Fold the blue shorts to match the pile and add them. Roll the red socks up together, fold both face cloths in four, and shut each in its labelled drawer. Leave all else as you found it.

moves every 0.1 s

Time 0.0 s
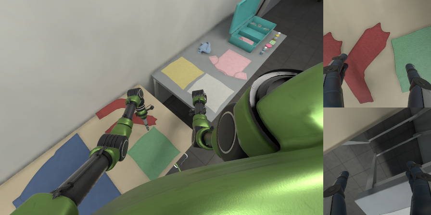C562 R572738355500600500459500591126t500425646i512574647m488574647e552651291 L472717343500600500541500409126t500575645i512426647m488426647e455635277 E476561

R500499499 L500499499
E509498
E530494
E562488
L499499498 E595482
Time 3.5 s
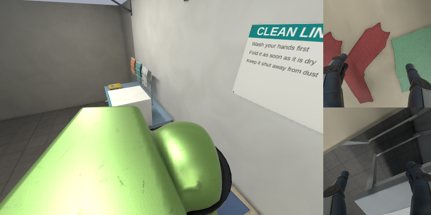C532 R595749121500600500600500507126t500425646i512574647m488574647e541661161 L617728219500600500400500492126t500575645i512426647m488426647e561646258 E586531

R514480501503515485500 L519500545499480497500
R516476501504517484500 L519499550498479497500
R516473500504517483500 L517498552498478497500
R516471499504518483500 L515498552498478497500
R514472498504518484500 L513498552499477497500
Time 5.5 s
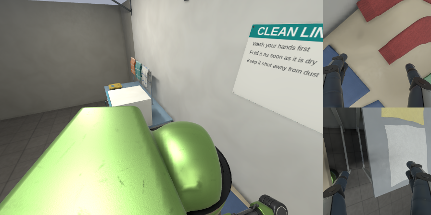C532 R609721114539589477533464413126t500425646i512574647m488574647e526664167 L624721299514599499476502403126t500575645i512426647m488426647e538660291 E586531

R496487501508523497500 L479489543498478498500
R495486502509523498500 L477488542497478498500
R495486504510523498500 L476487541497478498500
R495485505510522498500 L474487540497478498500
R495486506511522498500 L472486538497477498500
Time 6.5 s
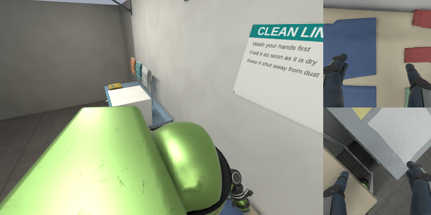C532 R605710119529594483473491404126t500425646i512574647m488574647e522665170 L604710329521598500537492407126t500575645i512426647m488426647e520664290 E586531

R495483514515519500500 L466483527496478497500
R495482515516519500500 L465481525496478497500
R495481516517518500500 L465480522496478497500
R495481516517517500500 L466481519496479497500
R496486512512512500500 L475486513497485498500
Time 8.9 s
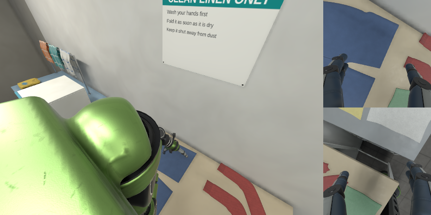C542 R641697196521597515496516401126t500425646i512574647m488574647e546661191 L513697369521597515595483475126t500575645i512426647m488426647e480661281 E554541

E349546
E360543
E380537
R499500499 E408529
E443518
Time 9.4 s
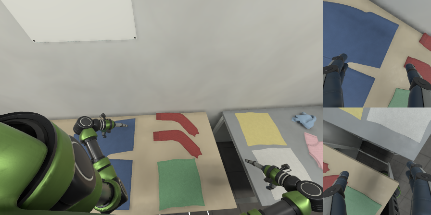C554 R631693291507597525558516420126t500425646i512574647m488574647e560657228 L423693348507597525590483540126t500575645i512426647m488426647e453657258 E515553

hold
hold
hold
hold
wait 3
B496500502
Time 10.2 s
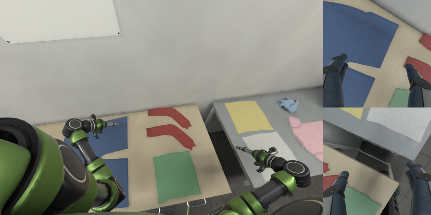C555 R627692299505597525563516424126t500425646i512574647m488574647e560656232 L416692343506597525588483545126t500575645i512426647m488426647e451656255 E512554

B487500507
B476500514
B466499520
B457499525
B448499529
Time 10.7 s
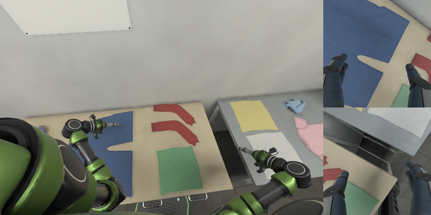C555 R626692298505597525563516424126t500425646i512574647m488574647e558656228 L416692341505597525588483545126t500575645i512426647m488426647e450656249 E512554

L500499498 B442498533
B437498536
B434498538
B433498539
B434497539
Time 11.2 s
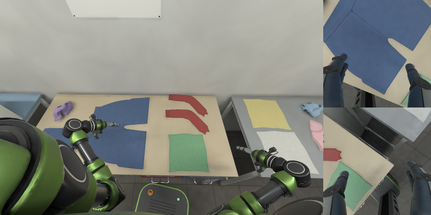C555 R627692299506597525563516424126t500425646i512574647m488574647e560656232 L416692343506597525588483545126t500575645i512426647m488426647e451656255 E512554

B435497538
B439498535
B445499532
B452499528
B460499523
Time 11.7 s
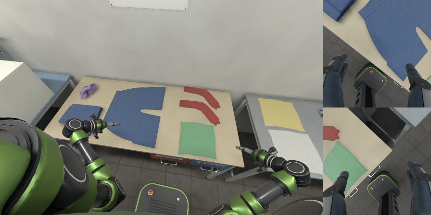C554 R627692300506597525563516424126t500425646i512574647m488574647e560656233 L416692344506597526588483545126t500575645i512426647m488426647e452656256 E512554

B470499517
B480500512
hold
B498503501
B501508500
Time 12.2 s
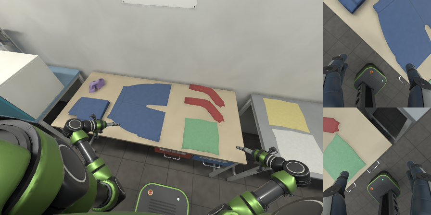C554 R627692300505597525563517424126t500425646i512574647m488574647e560656233 L416692344506597526588483545126t500575645i512426647m488426647e451656256 E512554

B500516500
B500523500
B500530500
B500537500
B500543500
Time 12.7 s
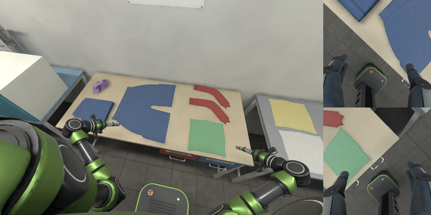C555 R626692299505597525563517424126t500425646i512574647m488574647e559656232 L416692343505597525588483545126t500575645i512426647m488426647e450656255 E512554

B500548500
B500553500
B500557500
B500561500
B500564501
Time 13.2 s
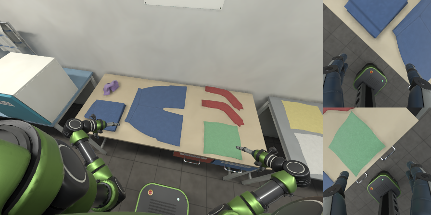C555 R626692299505597525563516424126t500425646i512574647m488574647e559656232 L416692343505597525588483545126t500575645i512426647m488426647e450656255 E512554

B500567501
B500568500
B500569500
B500569501
B500568501
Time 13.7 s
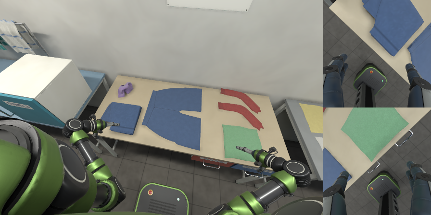C555 R627692299505597525563516424126t500425646i512574647m488574647e560656232 L416692343506597525588483545126t500575645i512426647m488426647e451656255 E512554

B500566500
B500564500
B500561500
B500557500
B500553500
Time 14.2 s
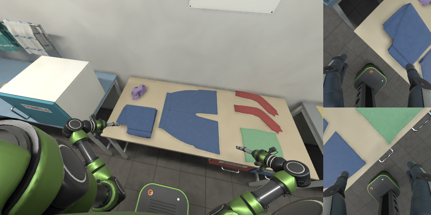C555 R627692299506597525563516424126t500425646i512574647m488574647e558656232 L417692343506597525588483545126t500575645i512426647m488426647e449656255 E512554

B500548500
B500542500
B500536501
B500529501
B500522500
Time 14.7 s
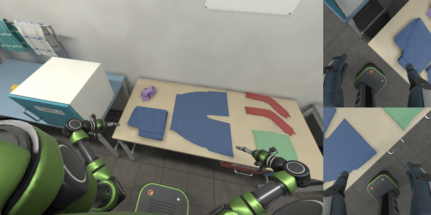C555 R627692299506597525563516424126t500425646i512574647m488574647e561656232 L417693343506597525588483545126t500575645i512426647m488426647e452656255 E512554

B500515500
B500508500
hold
hold
hold
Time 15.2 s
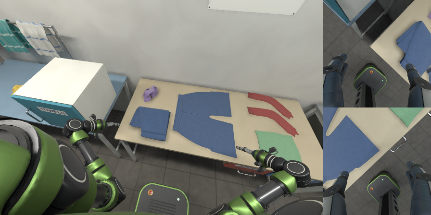C555 R627692299506597525563516424126t500425646i512574647m488574647e560656232 L416692343506597525588483545126t500575645i512426647m488426647e451656255 E512554

hold
hold
hold
E492498
E474494
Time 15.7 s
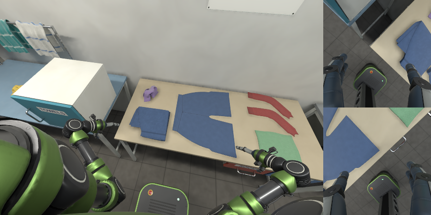C555 R627692299505597525563516424126t500425646i512574647m488574647e560656232 L416692343506597525588483545126t500575645i512426647m488426647e451656255 E512554

E456489
E452488
hold
hold
hold
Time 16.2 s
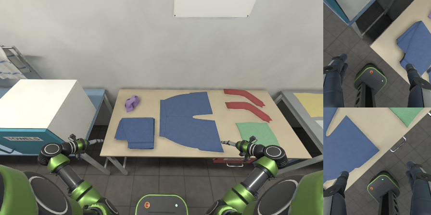C552 R611693321500597526576516438126t500425646i512574647m488574647e559657242 L396693323501597526577483561126t500575645i512426647m488426647e448657243 E500552

hold
hold
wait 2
B501499500
B506495500
B513488500
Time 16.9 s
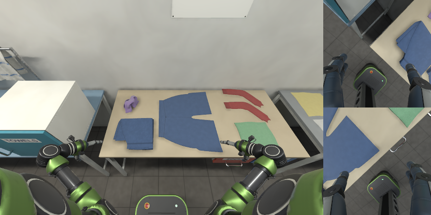C552 R611693322500597526577516438126t500425646i512574647m488574647e559657243 L396693323501597526577483562126t500575645i512426647m488426647e448657244 E500552

B521481500
B529474500
B537468500
B542463500
B546459500
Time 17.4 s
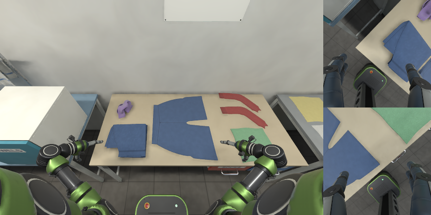C552 R611693322500597526577516438126t500425646i512574647m488574647e559657243 L396693323500597526577483562126t500575645i512426647m488426647e448657244 E500552

B548457499
B549456499
B549456500
B547458500
B544461500
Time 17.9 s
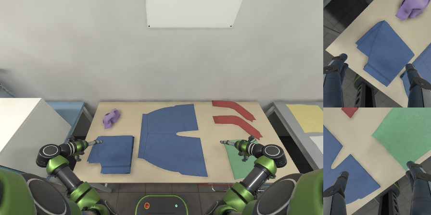C552 R610693322500597526577516438126t500425646i512574647m488574647e558657242 L395693322500597526577483562126t500575645i512426647m488426647e447657243 E500552

B540465500
B534470500
B527476500
B520482500
B511490500
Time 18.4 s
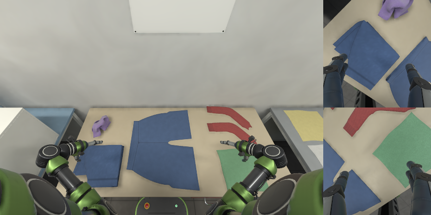C552 R610693321500597526577516438126t500425646i512574647m488574647e558657242 L395693321500597526577484562126t500575645i512426647m488426647e447657243 E500552

hold
hold
hold
hold
hold
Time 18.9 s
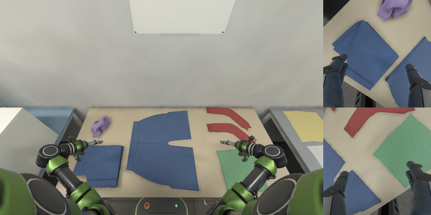C552 R611693322500597526577516438126t500425646i512574647m488574647e559657243 L396693323501597526577483562126t500575645i512426647m488426647e448657244 E500552

hold
hold
hold
hold
hold
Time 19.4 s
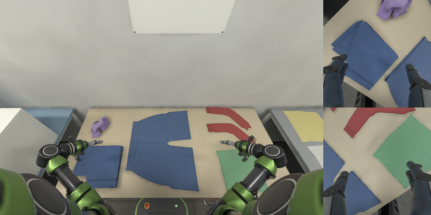C552 R611693322500597526577516438126t500425646i512574647m488574647e558657242 L396693322500597526577483562126t500575645i512426647m488426647e447657243 E500552

hold
hold
R499507506499493496500 L502507505499507504500t500497500i500503500m500503500
R497514511498487493500 L503514511498513507500t500489500i500511500m500511500
R495519516497482490500 L504519516497518510500t500488500i500512500m500512500
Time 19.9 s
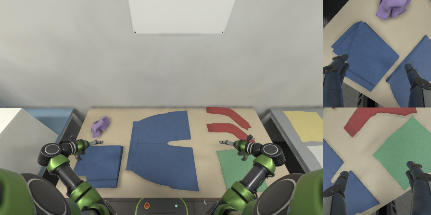C552 R610695323502597525581513442126t500425646i512574647m488574647e559657243 L396695324499597525581486558123t500571646i512431647m488431647e447657244 E500552

R494520518497480490500 L505520518497520511500t500489500i500511500m500511500
R493520519497479490500 L506520518497521511500t500489500i500511500m500511500
R492519519498478490500 L508520518497522510500t500496500i500503500m500503500
R491518519498477490500 L509518518498522510500t500486501i500511501m500511501
R489518518498477491500 L511517518498523509500t500499500i500500499m500500499
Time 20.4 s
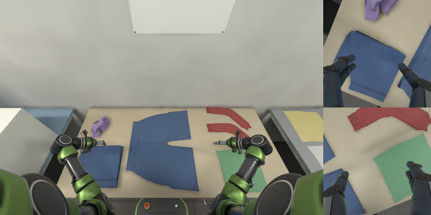C552 R608703331509597523595499468126t500425646i512574647m488574647e563657248 L398703331491597522595501532093t500555646i512445647m488445647e443657248 E500552

R487517518498477491500 L512517518498523509500t500488500i500510500m500510500
R486517518498478492500 L513517518498523508500t500502499i500499499m500499499
R485516518498477492500 L514516517498523508500t500503499
R485515517498477493500 L515515517498523508500
R484514517498477493500 L516514516498523507500
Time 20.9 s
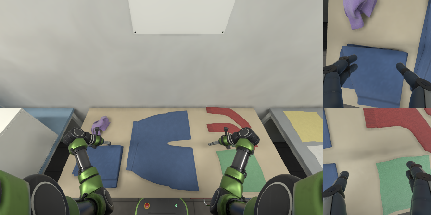C552 R603710338513596523599487499126t500425646i512574647m488574647e566656253 L403710339487596523599513501089t500553646i512448646m488448646e441656253 E500552

R483514516498477493500 L517514516498523507500
R481514516498477494500 L518513515498523506500
R480513515498477494500 L519513515498523506500
R479513514498477495500 L520513514498523505500
R478512514498476495500 L521512514498524505500
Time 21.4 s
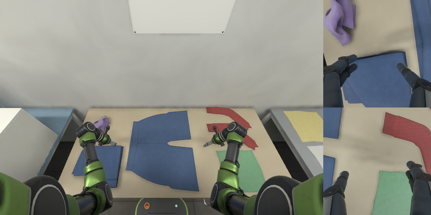C552 R595716345514596525593479531126t500425646i512574647m488574647e566655259 L411716345486596524593522469090t500554645i512447646m488447646e440655259 E500552

R477512512497476495500 L522512512498524504500
R477511512497476495500 L523511511497524504500
R476511511497476496500 L524511510497524504500
R475511510497476497500 L525511510497524504500
R474510509497476497500 L525510509497524504500
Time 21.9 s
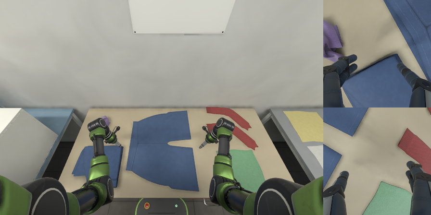C552 R587720350512596525578475558126t500425646i512574647m488574647e566654265 L419721349488596525578525442090t500554645i512447646m488447646e440654265 E500552

R474510508497477497500 L525510508497524503500
R473509507497477497500 L526509507497524503500
R473508506497476498500 L526508506496523502500
R472508504496476498500 L527508505496523502500
R472508504496476498500 L527508503496523502500
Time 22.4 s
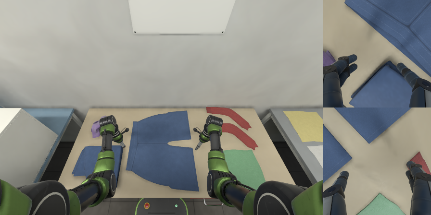C552 R575725353507597524551476583126t500425646i512574647m488574647e564653270 L430725353492597524551524417090t500554645i512447646m488447646e442653270 E500552

R472507503495476498500 L528508503496524502500
R472507501495476498500 L528507501495524501500
R472506500495477499500 L528507500495524501500
R471506499495477499500 L528506499494524501500
R471506498494477499500 L528506498494524501500
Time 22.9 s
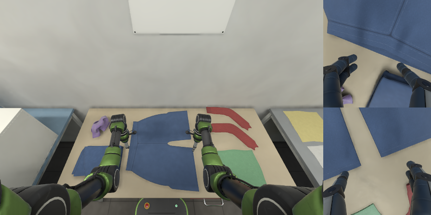C552 R565728354503598519524480595126t500425646i512574647m488574647e561651276 L440728354497598520524520405090t500554645i512447646m488447646e446651276 E500552

R473505497494477499500 L527504497494522501500
R481503497496484499500 L519503497496516501500
R489501497498491500500 L511501498
hold
hold
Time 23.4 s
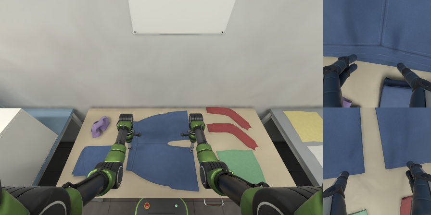C552 R556730353500599514500486599126t500425646i512574647m488574647e558650279 L449730353500599514500514401090t500554645i512447646m488447646e448650279 E500552

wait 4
R500499500
hold
R500499500
hold
hold
R500505500498500500500 L500505500498500500500
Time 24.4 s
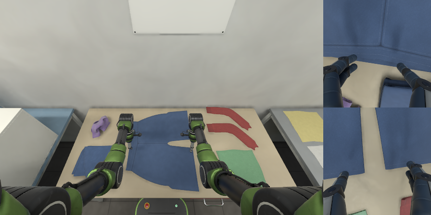C552 R556730353500599514500486599126t500425646i512574647m488574647e558649279 L449730353500599514500514401090t500554645i512447646m488447646e448650279 E500552

R500511500495500500500 L500511500495500500500
R500515500493500500500 L499515501493500500500
R500516500493499500500 L499516500492500500500
R500517500493499500500 L499516500492500499500
R500515499493500500500 L499515499493500499500
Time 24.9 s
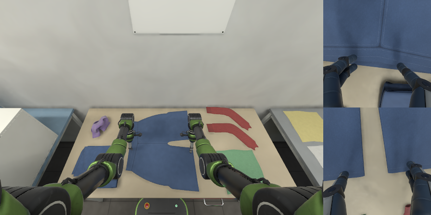C552 R556735353500600506500494600126t500425646i512574647m488574647e558645287 L448735353500600505500505400090t500554645i512447646m488447646e448645288 E500552

R500510498495500500500 L500510499
hold
L500501498499500500500
hold
hold
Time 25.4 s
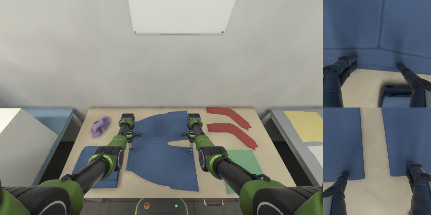C552 R556738353500600501500499600126t500425646i512574647m488574647e558642293 L448738353500600501500501400090t500554645i512447646m488447646e448642293 E500552

L500499499
hold
R500501499 L500500499
R500502499 L500501499
R500502499 L500502499
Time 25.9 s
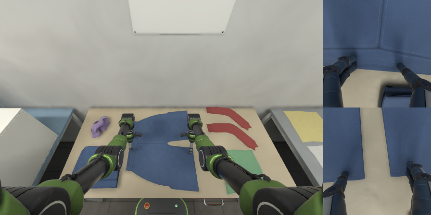C552 R556739353500600501500499600126t500425646i512574647m488574647e558642293 L448738353500600501500501400090t500554645i512447646m488447646e448642294 E500552

R500502499 L500503499
R500503499 L500503499
R500503499 L500502499
R500503499
hold
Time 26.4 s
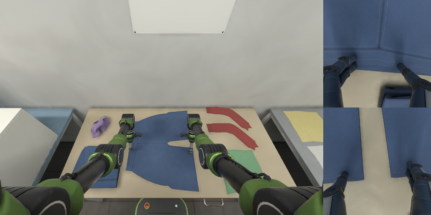C552 R556740354500600501500499600126t500424645i512574647m488574647e557641295 L448739354500600501500501400090t500554645i512447646m488447646e448641295 E500552

hold
L500502499
hold
Li500499501m500499501
R500502498t500501501
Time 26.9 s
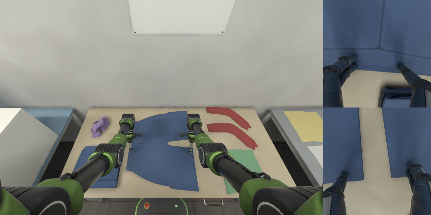C552 R556740354500600501500499600126t500424645i512574647m488574647e557640296 L448739354500600501500501400090t500555645i512448646m488448646e448640296 E500552

Rt500502501 Lt500499501
L500502498
hold
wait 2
Rt500505502i500497501m500497501 Lt500492500i500505500m500505500
Rt500514504i500490503m500490503 Lt500484500i500512500m500511500
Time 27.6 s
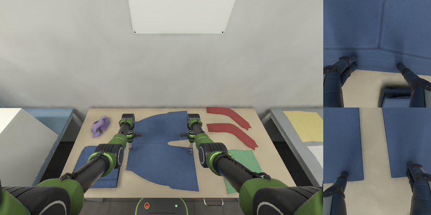C552 R556740354500600501500499600126t500425645i512573647m488573647e557640297 L448739354500600501500501400086t500552646i512449647m488449647e448641296 E500552

Rt500522506i500483505m500483505 L500501498t500475498i500519499m500518499
Rt500524506i500483505m500483505 Lt500480498i500516499
Rt500531504i500478504m500478504 L500502498t500490498i500509499m500509499
R500504498t500527502i500481502m500481502 Lt500505500i500497500m500497500
Lt500516502i500489501m500489501
